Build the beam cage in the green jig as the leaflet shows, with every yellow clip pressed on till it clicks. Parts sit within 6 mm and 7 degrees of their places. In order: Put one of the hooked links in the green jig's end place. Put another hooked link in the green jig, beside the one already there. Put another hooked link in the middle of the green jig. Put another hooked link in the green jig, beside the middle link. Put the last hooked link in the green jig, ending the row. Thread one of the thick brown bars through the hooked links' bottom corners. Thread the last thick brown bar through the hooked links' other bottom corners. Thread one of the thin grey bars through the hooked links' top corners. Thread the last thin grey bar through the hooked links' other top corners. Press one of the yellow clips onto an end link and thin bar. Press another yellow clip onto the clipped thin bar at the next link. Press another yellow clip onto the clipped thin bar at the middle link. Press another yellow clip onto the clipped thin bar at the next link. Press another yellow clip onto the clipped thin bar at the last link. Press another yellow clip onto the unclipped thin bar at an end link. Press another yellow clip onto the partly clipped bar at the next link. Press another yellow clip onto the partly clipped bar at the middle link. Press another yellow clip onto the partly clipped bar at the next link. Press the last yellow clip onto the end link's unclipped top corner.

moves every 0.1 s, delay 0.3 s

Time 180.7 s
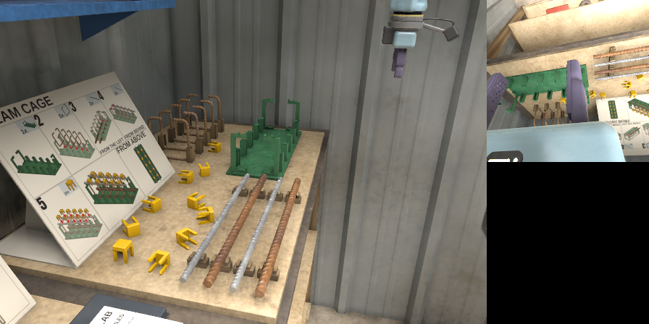C523 R586540476499600500475500403072e657470440

hold
R500501500
Re499495501
Re498489501
Re497486502
Re496486502
R500500500e497487502
Re498490501
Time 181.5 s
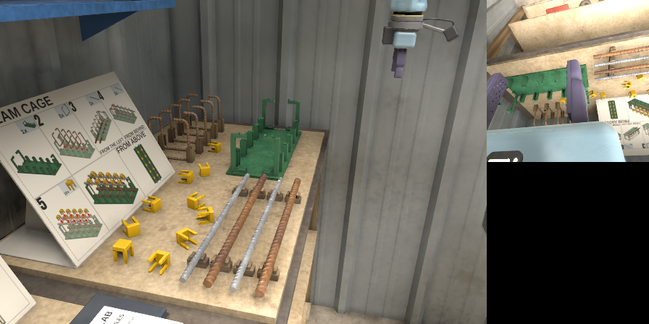C523 R586540475499600500475500403072e656466441

R500499500
hold
hold
hold
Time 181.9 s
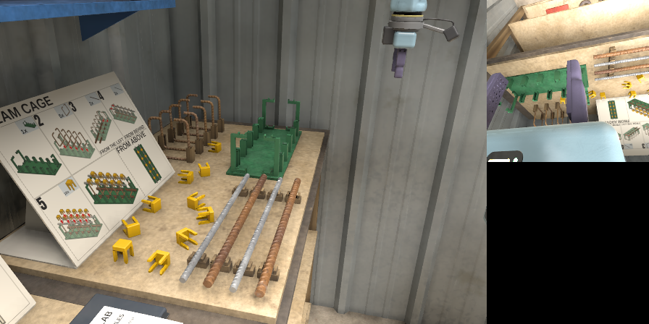C523 R586540475499600500475500403072e654462441

hold
B505500500
B517500500
B533500500
B545500499
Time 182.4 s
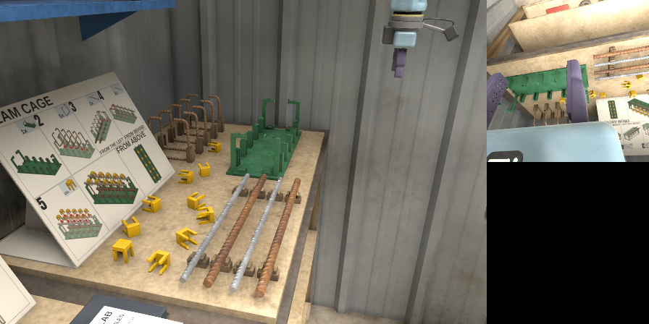C523 R586540475499600500475500403072e654462441

B552499499
B554499499
B550500500
B543500500
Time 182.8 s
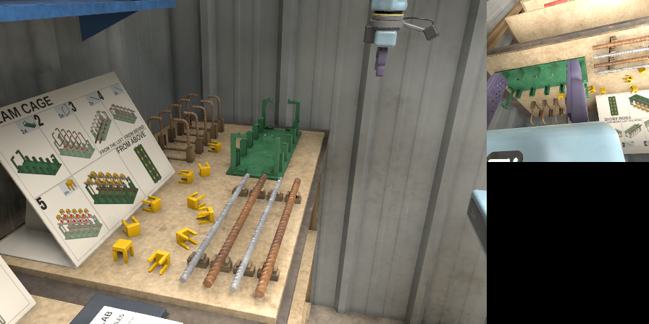C523 R571540480499600500474500403072e637462446

R501500500 B530500500
B515500499
hold
hold
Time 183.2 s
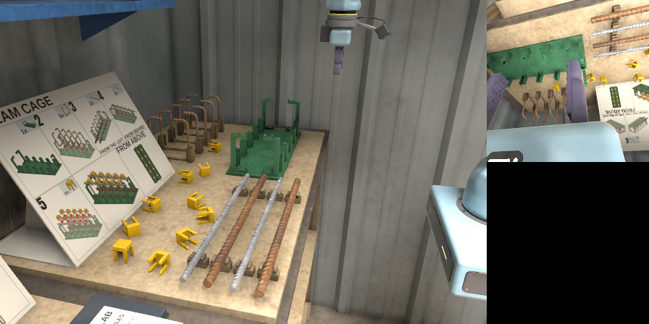C523 R551540485500600500474500403072e618462451

hold
hold
hold
R499501502500505501500
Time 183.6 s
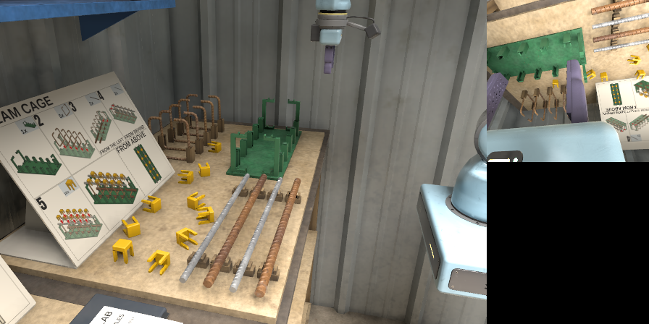C523 R549540486499600500474500403072e618462452

R496502505501511503460
R492504513501520506460
R487506521501529509460
R481510532500536512462
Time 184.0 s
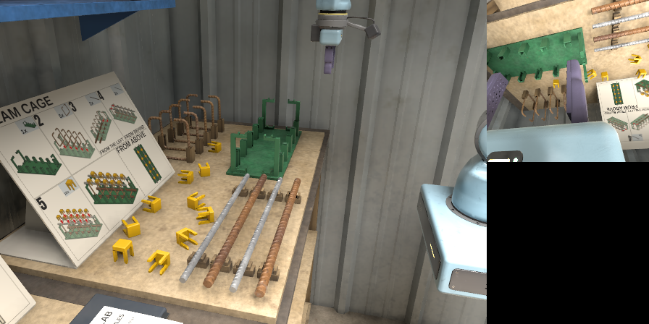C523 R549540487498600500469500405072e617462452

R475513541498540514500
R470515548496541515500
R468517553494541515500
R468517554493539515500
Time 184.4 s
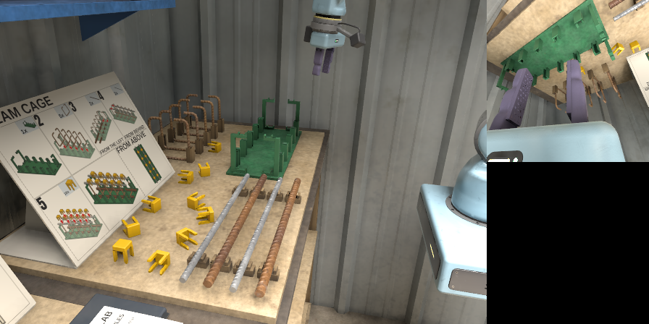C523 R542543498484599505430492429026e612464457

R468517555492536515500
R467518555491534515500
R467519555490533515500
R467518554489532516500
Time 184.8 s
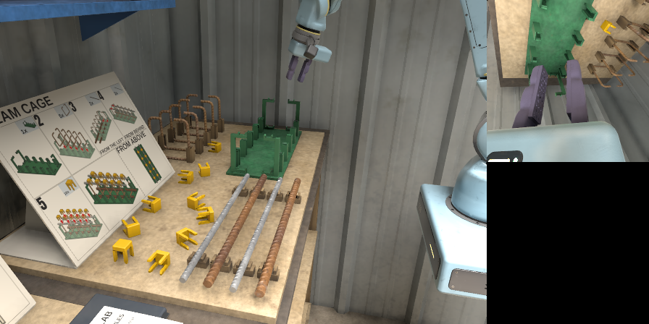C523 R527551521467594510407469483023e598471469

R467517554487532517500
R466519555485532517500
R466520554483531518500
R466519552481532519500
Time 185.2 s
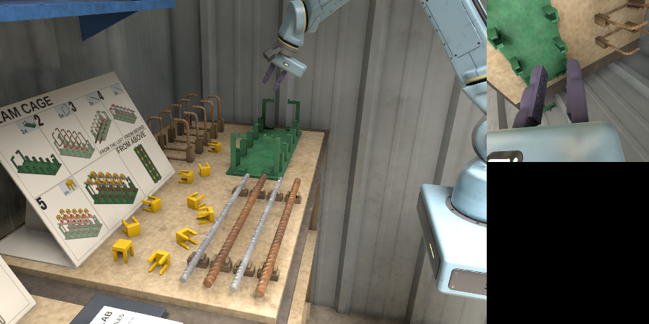C523 R513558545452587515421450536023e585483485

R467519551479533521500
R467518546477532522500
R471516540476529522500
R477513530477526521500
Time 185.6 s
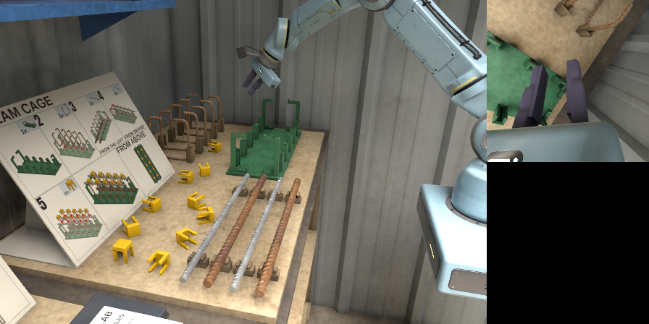C523 R498566568438576519464451580023e575502500

R482511521480522518500
R487507512486514513500
R491506507491508508500
R495503503496504505500
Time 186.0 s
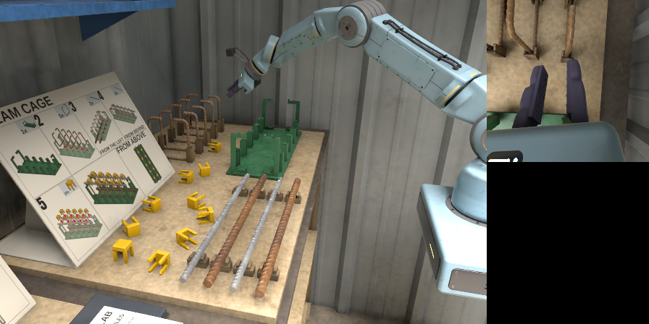C523 R487573584426563523514481597023e570519510

R498500500499501502500
hold
hold
R495502502
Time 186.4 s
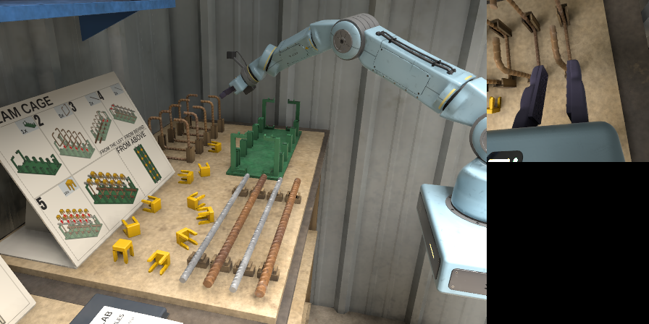C523 R483575587422557525527495596023e570523512

R489504503
R483508503500499500500
R481508502501499501500
R484508501
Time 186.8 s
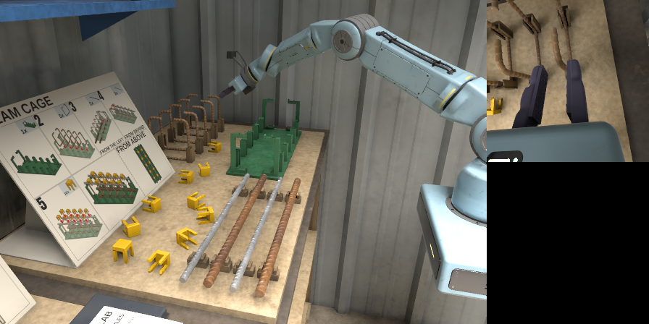C523 R482576587422557524526495596023e568526512

R488506500
R493504500
hold
hold
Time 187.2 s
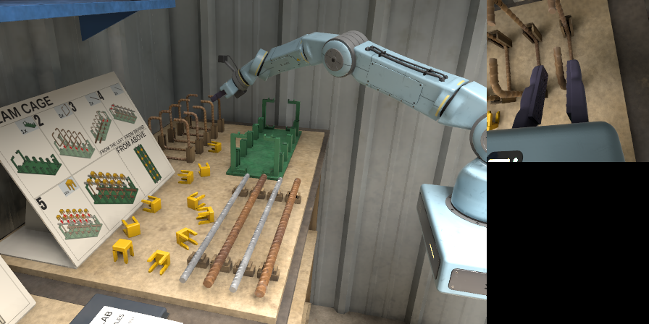C523 R475579588421557524526495597023e564536513

R500499500500500500477
R500500500
hold
hold
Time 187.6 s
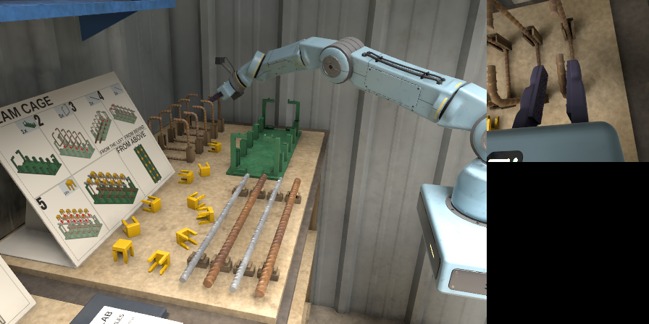C523 R474580588421557524526495597023e564538513

hold
hold
hold
hold
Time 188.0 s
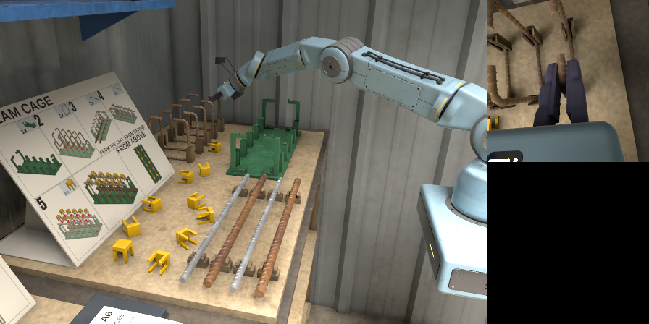C523 R474580588421557524526495597008e564537513

R500494499
R500486499
R499474499
R499466498
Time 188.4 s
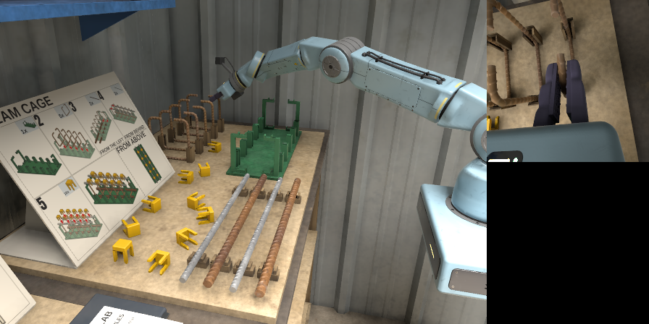C523 R474579588421557524526495597007e564537513

R500462498
R503463498
R511471498
R519480497499500501500
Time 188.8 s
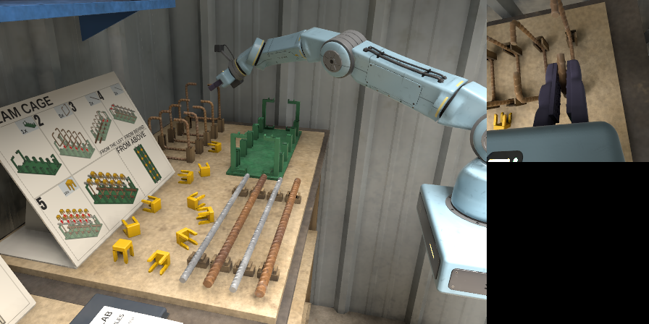C523 R473566587421557524526495597007e564532511

R529486495
R536490493
R544492491499500500500
R551496490
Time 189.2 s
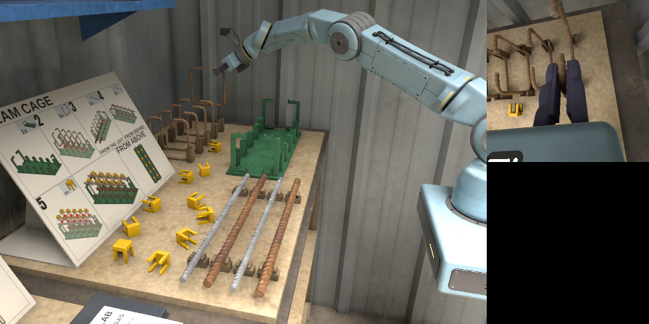C523 R481556586421557524526496597007e569518508

R556499490498500500500
R558500489
R559503490
R559507490499500501500
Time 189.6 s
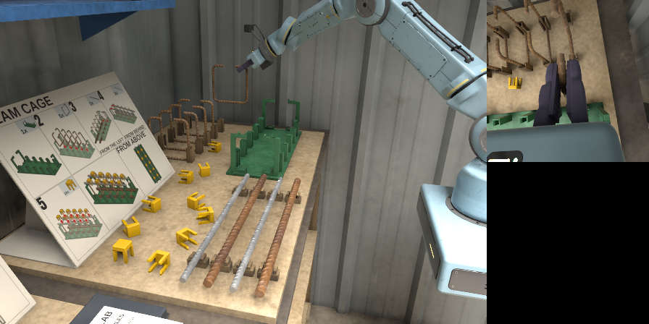C523 R503554581421557523526497597007e584498505

R554511491498500501500
R544513492
R530514495499500500500
R518513497499500500500
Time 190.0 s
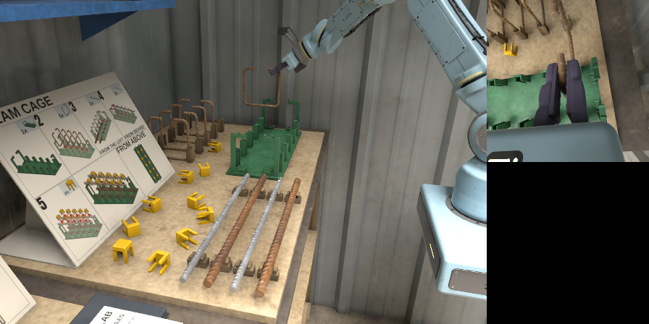C523 R528557577420556522526499597007e600487503

R508508499
R502503500
hold
hold
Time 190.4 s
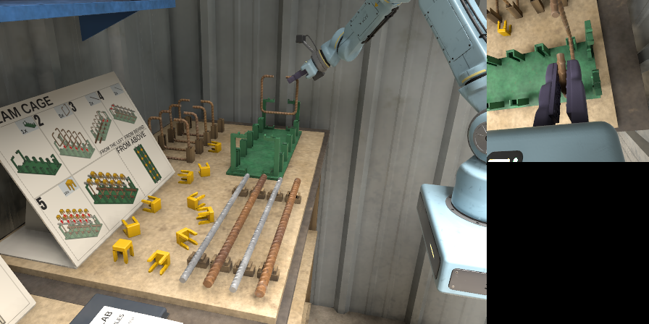C523 R537562575421557522526500597007e605486504

R500501500
R500505499
R500509499500500501500
R500514499
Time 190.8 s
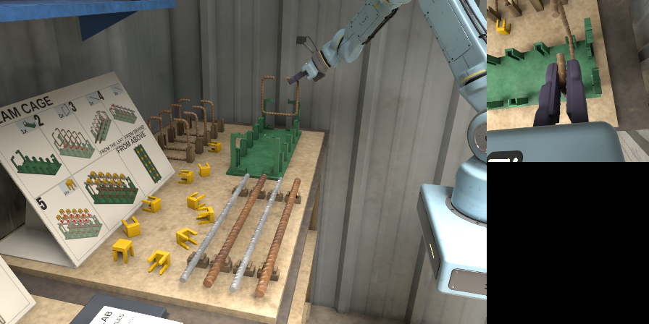C523 R537563575421557522526500597007e605486504

R500519500
R500524501
R501526501499500501500
R501522501
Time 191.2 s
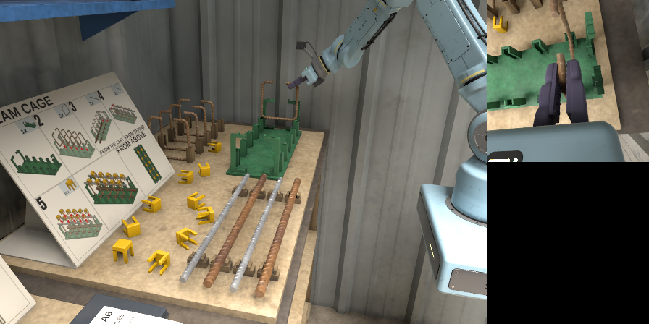C523 R537569575420556522526500597007e604489507

R500514501499500500500
R500506501499500500500
hold
hold
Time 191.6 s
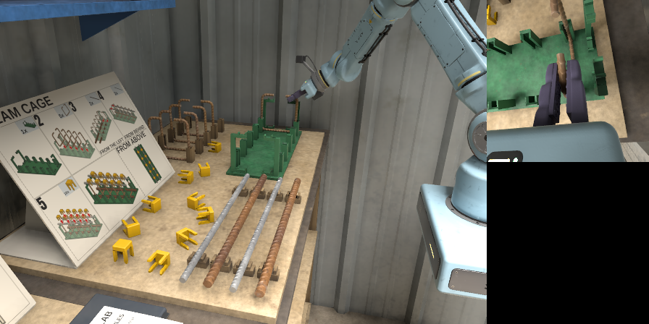C523 R537578575420556521526501597007e603494512

hold
R501501500500500500513
hold
R500500500
hold
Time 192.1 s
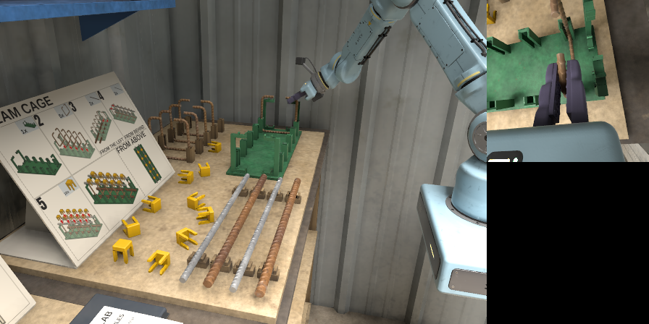C523 R537578576420556520526502597009e603494512

R500500501
R501500503
R501500504
hold
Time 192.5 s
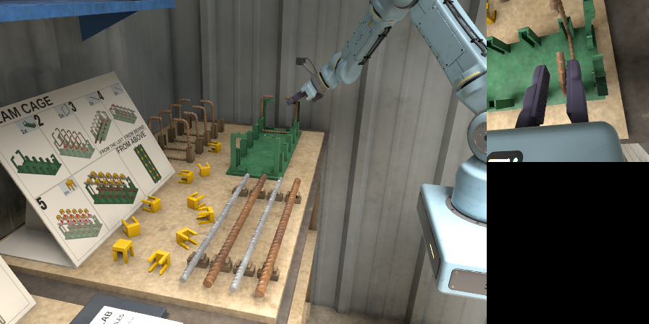C523 R537578576420556520526502597021e603494512

hold
hold
R501494499
R503487499
R504479499
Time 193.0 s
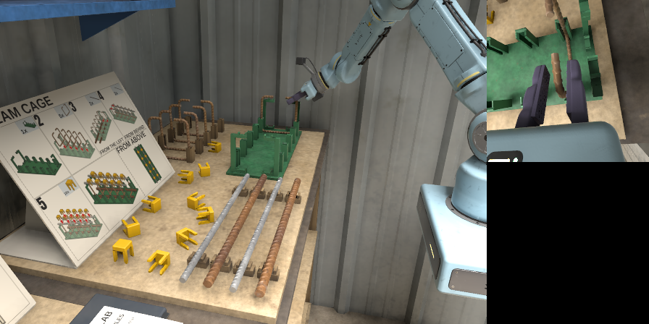C523 R538579577420556520526502597021e603495513

R504474499e508486489
R498475498
R489480497501500500503
R473488495501500499500
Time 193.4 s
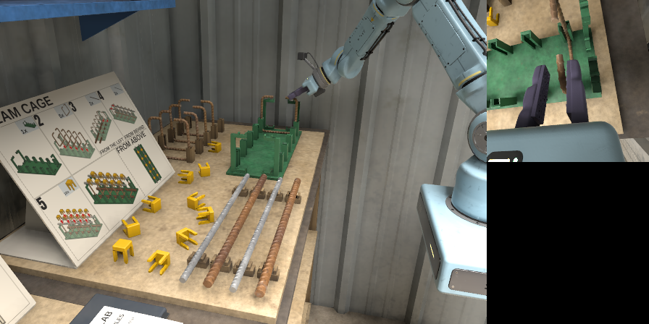C523 R539572576420556520526502597021e605490509

R460493494502500499500
R450498494
R444502493502500500500
R442506493
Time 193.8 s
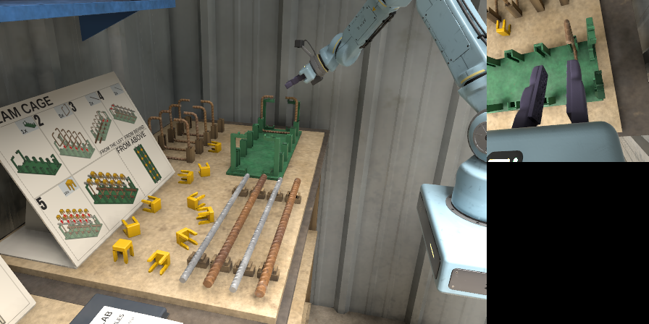C523 R531564574420557521526501597024e600489505

R442508494501501499500
R443510495502500499500
R444512495502500500500
R451514497502500500500
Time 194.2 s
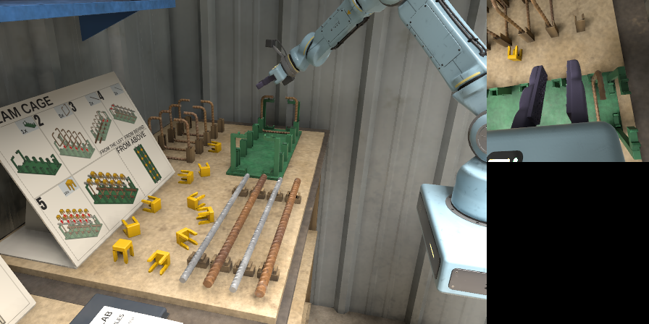C523 R507565571420556522526499597024e586496504

R461514499
R473512501501500500500
R485508502
R494504501501500500500
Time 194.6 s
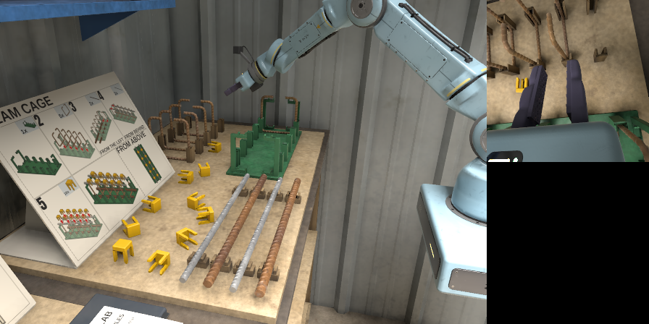C523 R484571569421557523525496597024e571508503

hold
hold
hold
hold
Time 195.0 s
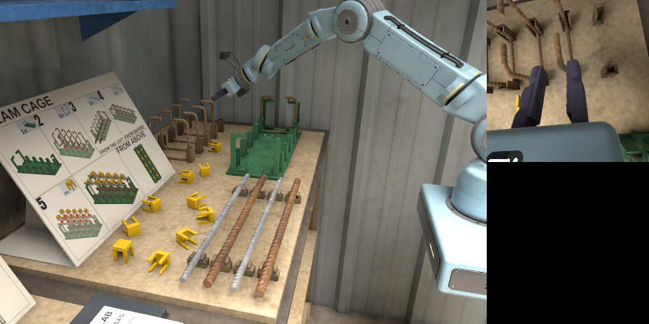C523 R478574570421557524526495597024e568512503

R496503501
R491507502500501499500
R486511503
R483512503
R485511502
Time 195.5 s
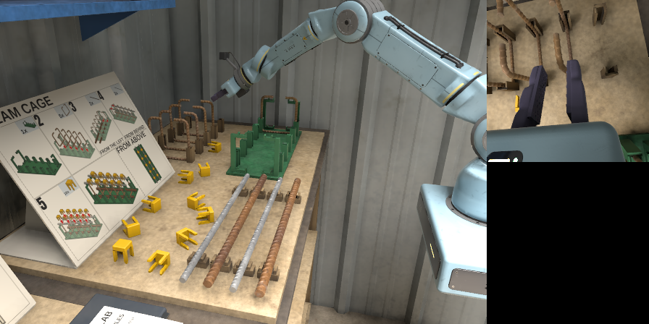C523 R477574570421557524526495597024e567514503

R488508500
hold
R499501500
R500500499500500500476
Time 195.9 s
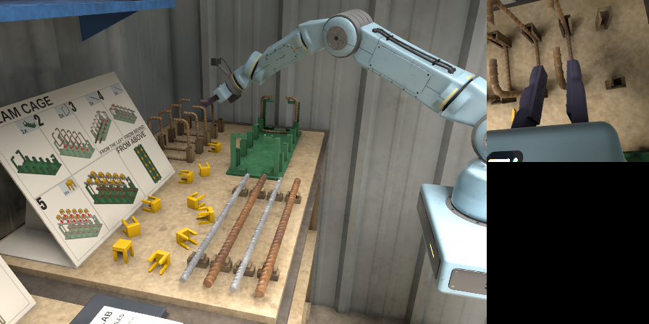C523 R470579571422557524526495596024e561522503

hold
hold
hold
hold
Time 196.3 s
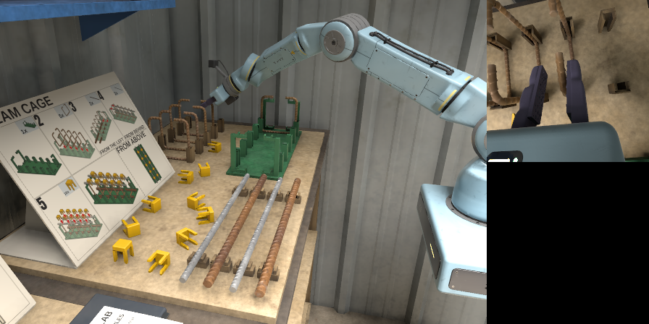C523 R469580571422557524526495596016e561523503

hold
hold
hold
R500492500
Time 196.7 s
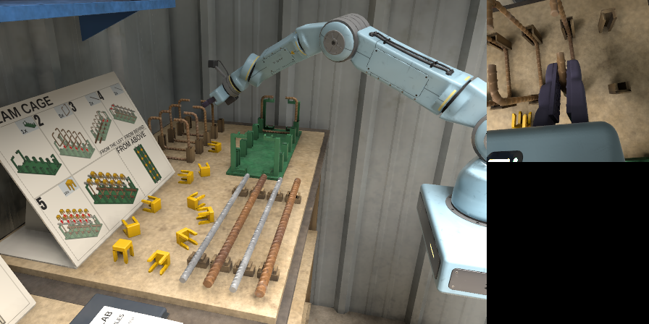C523 R469580571422557524526495596007e561523503

R500484500
R499471499
R499462498
R501459497500500501500
R506463497
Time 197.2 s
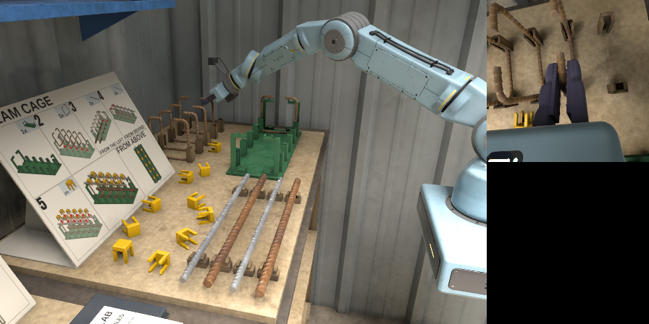C523 R469575571422558524526495596007e561520501

R518472496
R532481493499500501500
R546487491
R554492489499500500500
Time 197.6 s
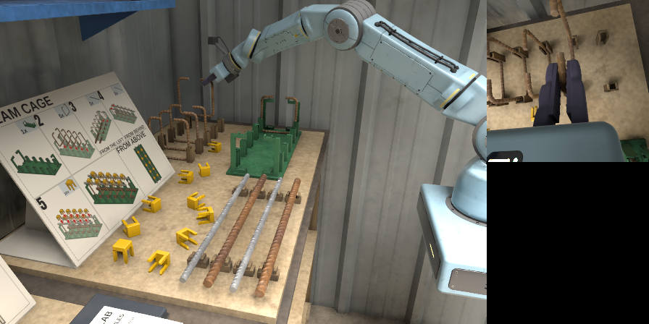C523 R471559569422557524526495596007e565510497

R559497487498500500500
R563500486
R565503486498500500500
R563506486
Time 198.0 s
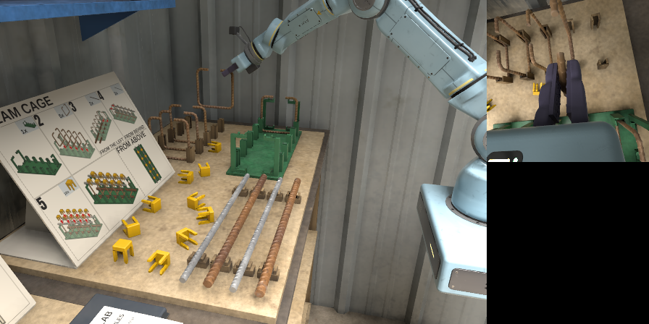C523 R492554565421557524526497596007e581492495

R558511488499500500500
R549515490498500501500
R533516493
R519514496
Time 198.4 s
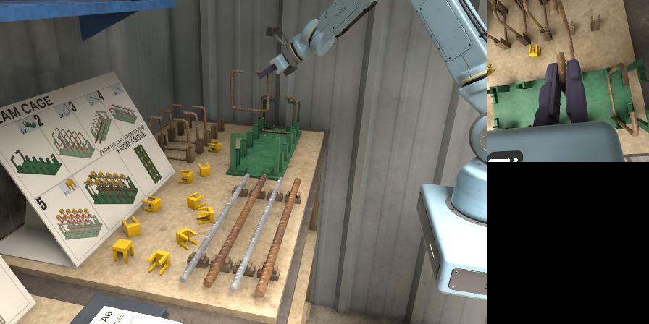C523 R520556559421557523527498596007e598480492

R508509498
R503504500
hold
hold
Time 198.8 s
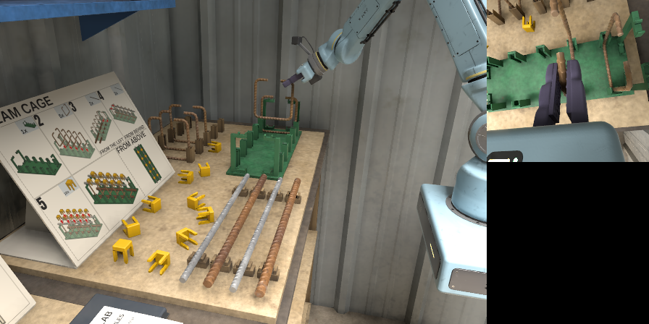C523 R532562556421557522527500596007e602479493

R500504500
R500510500
R500515500
R500519500
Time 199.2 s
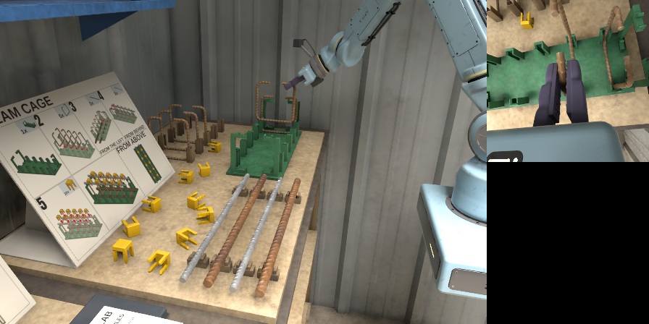C523 R533563556421557522527500596007e602480493

R500523500
R500525501499499500500
R501520501
R501513502499500501500
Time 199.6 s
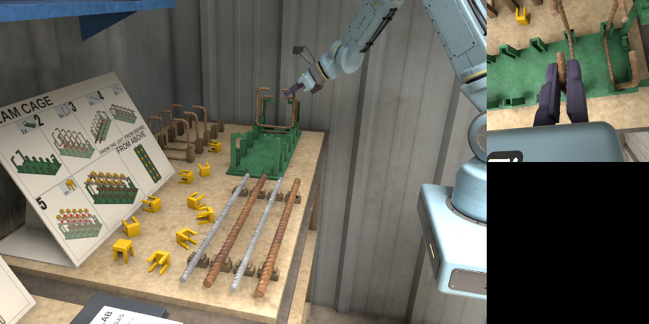C523 R533570557421557522527500596007e599483498

R501506500
R500502500
hold
hold
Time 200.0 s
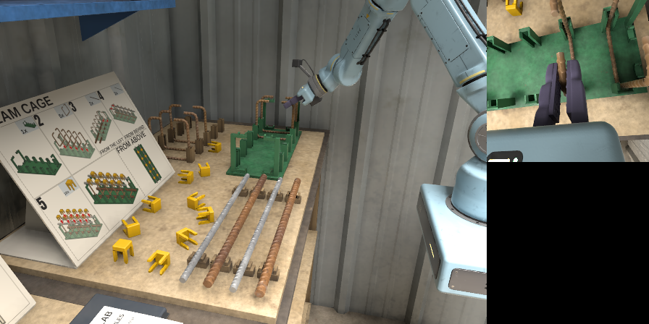C523 R533578557420557521526501597007e598487501

R500500500499500500513
hold
R500500500500500500500
hold
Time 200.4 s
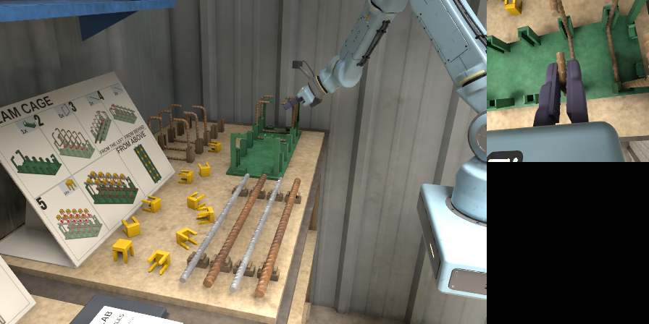C523 R533578557420557520526502596010e598487502

R500500501
R501500503
R501500504
hold
hold
